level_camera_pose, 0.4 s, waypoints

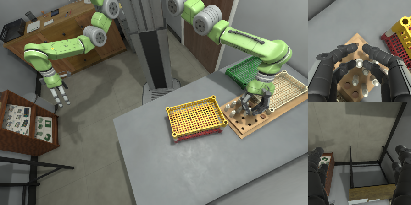R -632 574 429, -17 96 -24, 49 -13 -86, 126, tips 18 -74 147, 18 74 147, -18 74 147, -18 -74 147. L 331 653 289, -15 87 -48, -95 0 30, 7, tips 18 12 147, 18 -12 147, -18 -13 147, -18 13 148. Base. Camera 807, -16 86 49, 98 18 0
R342644357483596476549487414126t500500500i500500500m500500500r500500500 L583663322485587452405500530007t500500500i500500500m500500500r500500500 B500500500

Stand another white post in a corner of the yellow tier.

L565646324478587455410500543008i500499500m500503500r500497499
